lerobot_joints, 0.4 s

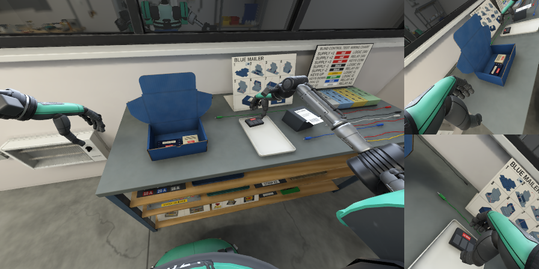R joints 47 52 -29 76 61 -64 -3, 607 -408 91, -1 0 -100, 99 14 -1, 60, tips 15 9 124, 21 85 126, 4 84 125, -13 85 122, -27 87 109. L joints 39 66 -22 111 86 -73 -2, 474 263 188, -7 -11 -99, -82 57 0, 50, tips 15 -15 125, 21 -80 125, 4 -80 125, -12 -80 122, -27 -82 109. Torso joints 291. Base. Head -12 41. Camera 116 -17 498, 68 -15 -72, -20 -98 2
{"right_j1.pos": 47.3, "right_j2.pos": 52.2, "right_j3.pos": -29.3, "right_j4.pos": 75.5, "right_j5.pos": 60.5, "right_j6.pos": -64.3, "right_j7.pos": -3.0, "right_grip.pos": 63, "right_thumb_x.pos": 15.0, "right_thumb_y.pos": 9.3, "right_thumb_z.pos": 124.5, "right_index_x.pos": 21.3, "right_index_y.pos": 84.8, "right_index_z.pos": 125.8, "right_middle_x.pos": 4.4, "right_middle_y.pos": 84.0, "right_middle_z.pos": 125.2, "right_ring_x.pos": -12.6, "right_ring_y.pos": 84.6, "right_ring_z.pos": 121.7, "right_little_x.pos": -26.9, "right_little_y.pos": 86.5, "right_little_z.pos": 109.3, "left_j1.pos": 38.9, "left_j2.pos": 66.5, "left_j3.pos": -21.9, "left_j4.pos": 110.6, "left_j5.pos": 86.0, "left_j6.pos": -73.4, "left_j7.pos": -2.3, "left_grip.pos": 52, "left_thumb_x.pos": 14.7, "left_thumb_y.pos": -14.7, "left_thumb_z.pos": 124.5, "left_index_x.pos": 20.8, "left_index_y.pos": -79.7, "left_index_z.pos": 125.3, "left_middle_x.pos": 3.9, "left_middle_y.pos": -79.8, "left_middle_z.pos": 125.2, "left_ring_x.pos": -12.1, "left_ring_y.pos": -80.3, "left_ring_z.pos": 121.6, "left_little_x.pos": -27.4, "left_little_y.pos": -82.0, "left_little_z.pos": 109.1, "t1.pos": 290.9, "forward.pos": 0.0, "left.pos": 0.0, "turn_left.pos": 0.0, "pan.pos": -11.5, "tilt.pos": 41.3}

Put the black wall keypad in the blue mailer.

{"right_j1.pos": 46.4, "right_j2.pos": 49.7, "right_j3.pos": -30.5, "right_j4.pos": 72.7, "right_j5.pos": 58.6, "right_j6.pos": -61.1, "right_j7.pos": -3.7, "right_grip.pos": 62, "right_thumb_x.pos": 14.8, "right_thumb_y.pos": 9.5, "right_thumb_z.pos": 124.5, "right_index_x.pos": 21.3, "right_index_y.pos": 84.2, "right_index_z.pos": 125.8, "right_middle_x.pos": 4.4, "right_middle_y.pos": 83.5, "right_middle_z.pos": 125.3, "right_ring_x.pos": -12.6, "right_ring_y.pos": 84.4, "right_ring_z.pos": 121.7, "right_little_x.pos": -26.9, "right_little_y.pos": 86.5, "right_little_z.pos": 109.3, "left_j1.pos": 38.9, "left_j2.pos": 66.5, "left_j3.pos": -21.9, "left_j4.pos": 110.6, "left_j5.pos": 86.0, "left_j6.pos": -73.4, "left_j7.pos": -2.4, "left_grip.pos": 52, "left_thumb_x.pos": 14.6, "left_thumb_y.pos": -14.7, "left_thumb_z.pos": 124.5, "left_index_x.pos": 20.9, "left_index_y.pos": -79.8, "left_index_z.pos": 125.3, "left_middle_x.pos": 3.9, "left_middle_y.pos": -80.2, "left_middle_z.pos": 125.2, "left_ring_x.pos": -12.1, "left_ring_y.pos": -80.1, "left_ring_z.pos": 121.6, "left_little_x.pos": -27.5, "left_little_y.pos": -82.6, "left_little_z.pos": 109.3, "t1.pos": 290.9, "forward.pos": -0.1, "left.pos": 0.0, "turn_left.pos": 0.0, "pan.pos": -11.5, "tilt.pos": 41.3}
